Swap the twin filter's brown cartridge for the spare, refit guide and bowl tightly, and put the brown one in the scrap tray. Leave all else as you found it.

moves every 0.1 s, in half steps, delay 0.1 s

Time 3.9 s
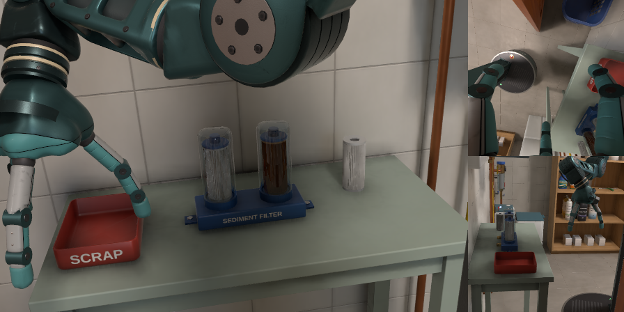C524 R449568363500600500516500599148t500416653i573542653m427542653e506514343

hold
R510498515500516500500t500506500i495497500m505497500
R527496540500540500500t500512500i490494500m510494500
R547494563500562500500i490494500m510494500
R560490575500576500500t500509500i491495500m509495500
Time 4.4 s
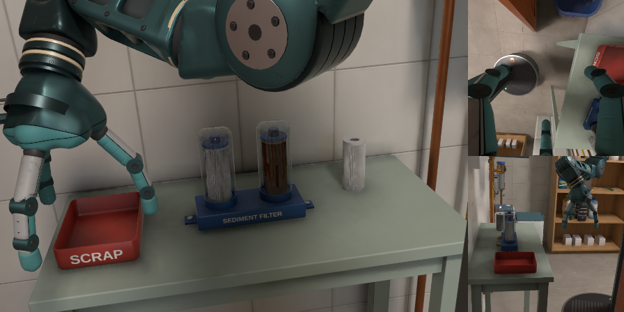C524 R453567369500600500536500593135t500424653i566538653m435538653e509516344

R566486581500582500500t500506500i491495500m509495500
R567486583501582502500t500505500i491495500m509495500
R567486583503580501500t500505500i491495500m509495500
R566486581502578499500t500507500i491495500m509495500
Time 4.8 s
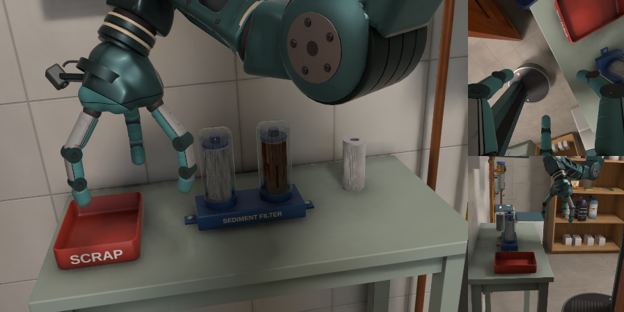C524 R467564387499600500583501555113t500433653i555532653m445532653e521520346

R567484583502576499500t500508500i490495500m509495500
R567484583500576500500t500508500i491495500m509495500
R567484583500576500500t500508500i496498500m504498500
R569484581500576500500t500508500i497498500m504498500
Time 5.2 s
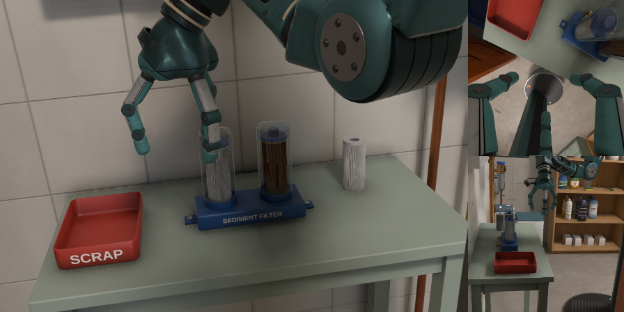C524 R482561405499600500600501500091t500442653i545526653m455526653e529521349

R569486581501576497500t500508500
R568488580498576494500t500501500i492495499m508495499
R568490580494574492500t500516497i475485493m525486493
R567494583493574490500t500503499i497498499m503498499
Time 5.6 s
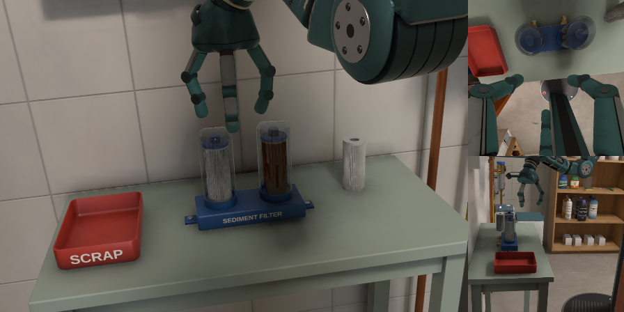C524 R497558423501600498583498445079t500449653i540523652m460523652e532519354

R559496574492566488500t500501500i507504501m493504501
R548496557492554491500t500494501i514508503m486508503
R529498533496534493500
R512498511
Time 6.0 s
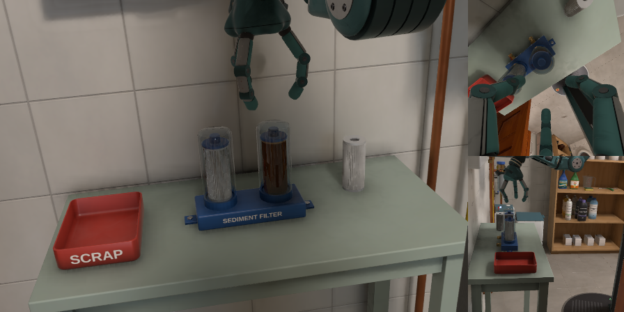C524 R508557437505599490553489416076t500452652i539523652m461523652e533512365

hold
R499500498
hold
hold
